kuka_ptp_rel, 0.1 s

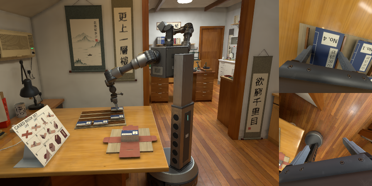R joints -14 139 20 109 -70 43 132, 416 -452 578, 0 0 -100, 0 -100 0, 110. L joints 58 41 -86 77 -68 -9 -5, 479 330 69, -10 -13 -99, -81 59 0, 84. Torso joints 858. Base. Camera -1046 1444 706, 70 -67 -25, -69 -72 -2

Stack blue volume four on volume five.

L: PTP_REL {A1 -1.45, A2 3.51, A3 0.39, A4 4.79, A5 0.56, A6 -1.07, A7 0.88}
L: GRIP(81.3)
